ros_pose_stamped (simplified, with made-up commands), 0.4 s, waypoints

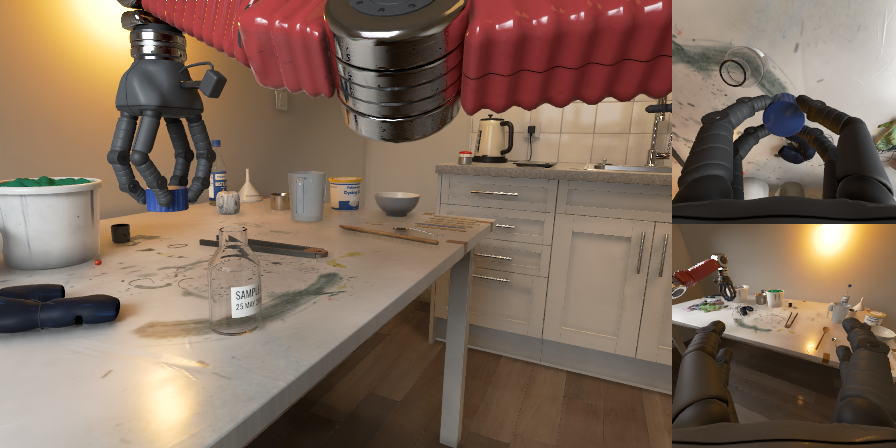R 494 -101 334, 40 91 -7, 92 -40 3, 126, tips 18 -74 147, 18 74 147, -18 74 147, -18 -74 147. L 420 758 190, 0 0 -100, -72 70 0, 24, tips 19 19 145, 18 -21 145, -18 -20 145, -18 20 145. Camera -159 709 260, 95 -26 -19, -27 -96 1
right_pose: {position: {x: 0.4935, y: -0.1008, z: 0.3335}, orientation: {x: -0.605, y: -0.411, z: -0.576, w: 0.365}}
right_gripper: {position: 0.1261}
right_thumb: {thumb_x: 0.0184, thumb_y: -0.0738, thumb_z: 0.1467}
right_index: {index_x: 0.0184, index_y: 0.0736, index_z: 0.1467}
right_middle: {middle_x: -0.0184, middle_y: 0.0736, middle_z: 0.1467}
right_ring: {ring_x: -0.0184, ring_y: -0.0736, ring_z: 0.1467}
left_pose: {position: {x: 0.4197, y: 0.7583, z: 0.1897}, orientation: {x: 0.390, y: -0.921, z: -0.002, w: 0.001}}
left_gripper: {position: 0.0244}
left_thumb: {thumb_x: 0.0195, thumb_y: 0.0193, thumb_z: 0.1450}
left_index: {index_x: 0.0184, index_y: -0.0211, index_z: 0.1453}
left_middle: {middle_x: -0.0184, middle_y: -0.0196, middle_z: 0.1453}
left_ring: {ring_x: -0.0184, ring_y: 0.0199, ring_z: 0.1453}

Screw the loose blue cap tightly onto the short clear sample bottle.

right_pose: {position: {x: 0.4935, y: -0.1011, z: 0.3336}, orientation: {x: -0.605, y: -0.411, z: -0.576, w: 0.364}}
left_pose: {position: {x: 0.4466, y: 0.6931, z: 0.1896}, orientation: {x: 0.607, y: -0.795, z: 0.001, w: 0.001}}
left_gripper: {position: 0.0094}
left_thumb: {thumb_x: 0.0183, thumb_y: -0.0130, thumb_z: 0.1271}
left_index: {index_x: 0.0184, index_y: 0.0249, index_z: 0.1159}
left_middle: {middle_x: -0.0184, middle_y: 0.0252, middle_z: 0.1159}
left_ring: {ring_x: -0.0184, ring_y: -0.0257, ring_z: 0.1160}
